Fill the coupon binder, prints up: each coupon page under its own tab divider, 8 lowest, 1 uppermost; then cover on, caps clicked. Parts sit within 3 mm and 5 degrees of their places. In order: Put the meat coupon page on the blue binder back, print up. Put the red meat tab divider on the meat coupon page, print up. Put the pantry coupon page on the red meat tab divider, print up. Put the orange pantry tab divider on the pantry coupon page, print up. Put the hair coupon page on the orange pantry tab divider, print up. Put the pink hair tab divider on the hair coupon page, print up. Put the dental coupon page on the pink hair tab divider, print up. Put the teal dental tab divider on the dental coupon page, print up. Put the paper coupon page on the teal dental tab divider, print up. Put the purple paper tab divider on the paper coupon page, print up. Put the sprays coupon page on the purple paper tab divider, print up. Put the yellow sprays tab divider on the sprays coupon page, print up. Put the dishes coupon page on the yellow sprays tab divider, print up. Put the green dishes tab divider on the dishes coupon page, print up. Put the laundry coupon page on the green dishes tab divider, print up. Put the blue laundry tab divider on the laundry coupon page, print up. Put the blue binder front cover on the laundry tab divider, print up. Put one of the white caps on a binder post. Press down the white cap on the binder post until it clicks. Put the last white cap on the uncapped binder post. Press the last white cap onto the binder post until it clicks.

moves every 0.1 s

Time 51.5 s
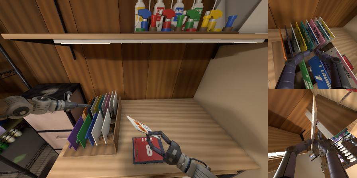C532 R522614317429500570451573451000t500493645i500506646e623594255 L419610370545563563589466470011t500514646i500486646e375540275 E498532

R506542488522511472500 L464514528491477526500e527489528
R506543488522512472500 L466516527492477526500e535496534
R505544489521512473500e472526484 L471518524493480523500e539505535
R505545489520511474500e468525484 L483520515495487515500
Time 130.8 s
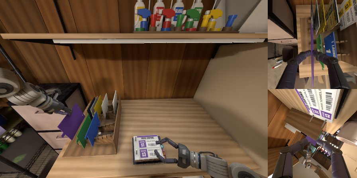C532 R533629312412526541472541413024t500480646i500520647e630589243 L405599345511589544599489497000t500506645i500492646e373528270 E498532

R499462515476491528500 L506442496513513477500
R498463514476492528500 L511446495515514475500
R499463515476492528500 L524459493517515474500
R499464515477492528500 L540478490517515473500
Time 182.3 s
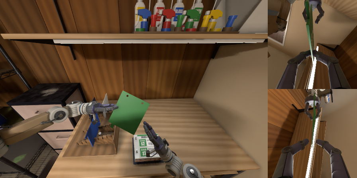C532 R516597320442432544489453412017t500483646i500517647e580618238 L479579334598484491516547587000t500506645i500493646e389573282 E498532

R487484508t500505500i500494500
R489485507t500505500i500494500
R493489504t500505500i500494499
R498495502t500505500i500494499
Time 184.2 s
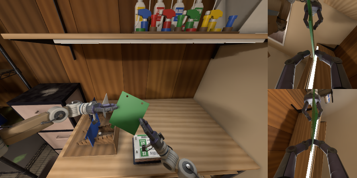C532 R511592324441432544490453412000t500493645i500507646e577618240 L479579334598484491516547587012t500515645i500486646e389573282 E498532

L499499499
L490500500500500501500
L479502503499499502500
R503501498503503495500 L470506513498493506500
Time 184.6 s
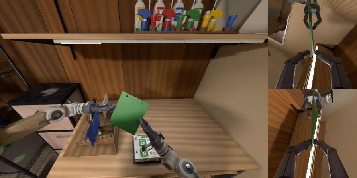C532 R511592323441432544489453412000t500493645i500507646e576618240 L473581336599487493513548587012t500515645i500486646e387572281 E498532

R505504497508507488500 L466510523497485511500
R509508495513511480500e522498500 L472511532496479517500
R512511494517515474500 L478512539495474521500e483476492
R513512494518516471500 L482512541495473522500
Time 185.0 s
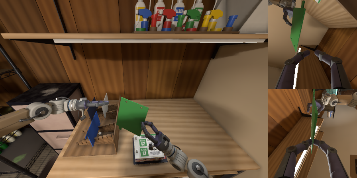C532 R514596322429445543461480410000t500493645i500507646e586617239 L461587352596512525472552581012t500515645i500486646e380564277 E498532

R512512494518516470500 L483512541494472522500
R511514493519516470500 L483513542494472523500
R511515493519516471500 L483513542494472523500
R510518492518517471500 L483513542494472523500
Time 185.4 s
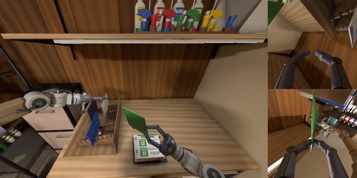C532 R518603320420464548443520420000t500493645i500507646e599614235 L453593369574540554433543560012t500515645i500486646e379556279 E498532

R510521491519517470500 L483513543494471524500
R509525491519517470500 L484513543494471524500
R508528491519516471500 L486513543494471523500
R507530490518516472500 L487515541495473521500
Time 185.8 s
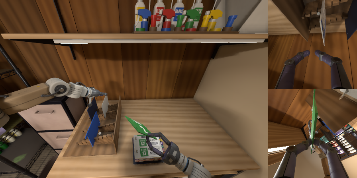C532 R522616317423487563448570451000t500493645i500507646e605611226 L444601391524565572403516518012t500515645i500486646e394550292 E498532

R506531489517515473500 L488516537496476520500
R506532489517515473500 L492517524497483514500
R505536488518516471500 L497518510499490508500
R504538488519516470500 L499515501
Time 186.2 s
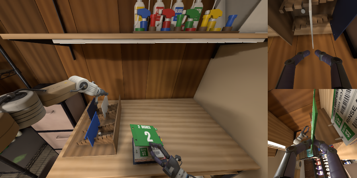C532 R524632312437498577475595482000t500493645i500507646e601610216 L439609400497570572400499497012t500515645i500486646e416550300 E498532

R503539489518516471500
R503535492513512479500e479506495
R502528495507506489500e488506505
R501517498503502496500e495504507
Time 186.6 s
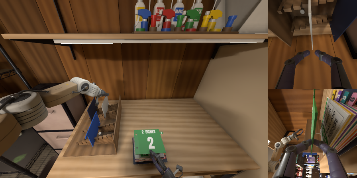C532 R526646310448500585500600500000t500493645i500507646e594612213 L439610401497569572400499497012t500515645i500486646e418551301 E498532

R500506499e498502504
Re499500502
hold
hold
hold
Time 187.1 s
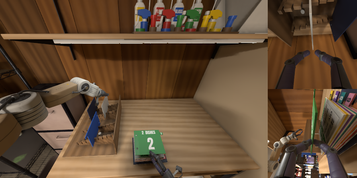C532 R526647310448500586500600500000t500493645i500507646e593613214 L440610401497569572400499497012t500515645i500486646e418551301 E498532

R500499500
Rt500525484i500461471 L499499498
hold
hold
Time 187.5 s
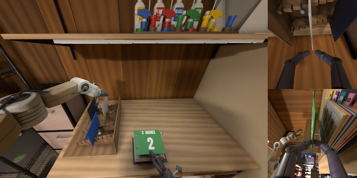C532 R526647310448500585500600500000t500493645i500507646e593613214 L439611401497569572400499497012t500515645i500486646e418551301 E498532

R498500499497501498500 L500506497
R497502498493500496500 L500514497
R498504499488500497500e509498501 L499517497
R500504500484500498500e510498502 L500516497
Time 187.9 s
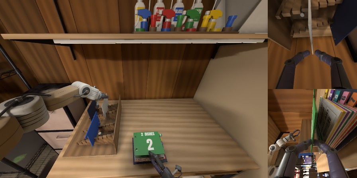C532 R526649310449513585504599487000t500493645i500507646e595612214 L439617400497570572400499497012t500515645i500486646e418554301 E498532

R501503500482500499500 L500514497
R500501500482500499500 L500510498500500499500
R500500500481500499500 L500505498
R500500500482500499500 L500500499500500500500
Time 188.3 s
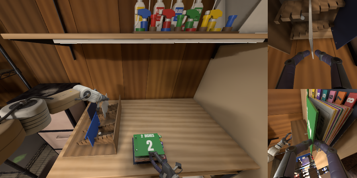C532 R526650310449534579505593463000t500494644i500507646e598611215 L439621400498570572400500497012t500515645i500486646e419557300 E498532

R500500499489500499500
R500499499t500524486
hold
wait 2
Rt500518490i500468479 Lt500496500i500505500
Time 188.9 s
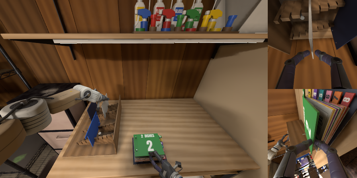C532 R526651310449542575506589455000t500494644i500508646e599611216 L439621400497570572400500497012t500515645i500486646e419557300 E498532

Rt500506497i500488495 L500499498
R500498500t500499500i500501500
Rt500497500i500503500 Lt500496500i500505500
Rt500495500i500504499 Li500505500
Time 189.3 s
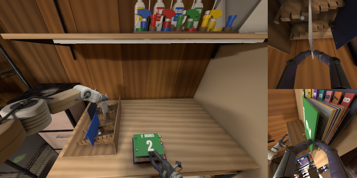C532 R526651310449542575506589455002t500492644i500510647e599611216 L439621400497570572400500497003t500511645i500491647e419557300 E498532

Rt500487501i500511499 Lt500496500i500505500
Rt500487501i500511499 Lt500496498i500508496
Rt500492501i500508500 Lt500485492i500523487
Lt500476485i500535475
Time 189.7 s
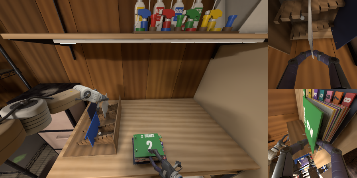C532 R526651310449542575505589455023t500479645i500518646e599611216 L439621400497570572400500497000t500509645i500493646e419557300 E498532

Lt500473483i500537472
Ri500503501 Li500538472
R500499499 Li500537473
R502498497i500503502
R515495484
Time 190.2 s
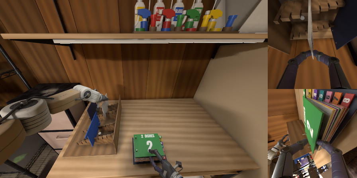C532 R527650309449542575506589455024t500480646i500520647e600611216 L439621400497570572400500497000t500507645i500494646e419557300 E498532

R527492472499500502500i500503502 L499496498
R519485481494497514500i500501500 L500486497
R505479498489493526500i500499499 L500474497500500499500
R496476508486491532500 L502464492501503496500e478478497
